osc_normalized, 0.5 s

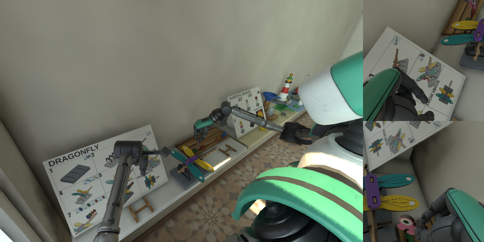R 534 -124 956, 4 1 -100, 70 71 3, 0, tips 15 40 124, 16 56 125, 7 45 63, -10 42 56, -22 41 51. L 486 230 992, 0 0 -100, -81 59 0, 6, tips 15 -32 124, 15 -62 126, 6 -44 74, -10 -40 66, -21 -39 60. Base. Camera 54 424 1498, 65 -56 -51, -63 -77 4

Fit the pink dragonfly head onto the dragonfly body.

[-0.135, 0.547, 0.049, 0.006, -0.031, 0.532, 0.99, 0.000, 0.000, 0.000, 0.000, 0.000, 0.000, 0.000, 0.000, 0.000, 0.000, 0.000, 0.000, 0.000, 0.000, 0.000, 0.000, 0.000, 0.000, 0.000, 0.000, 0.000, 0.89, 0.000, 0.000, 0.000, 0.000, 0.000, 0.000, 0.000, 0.000, 0.000, 0.000, 0.000, 0.000, 0.000, 0.000, 0.000, 0.000, 0.000, 0.000]
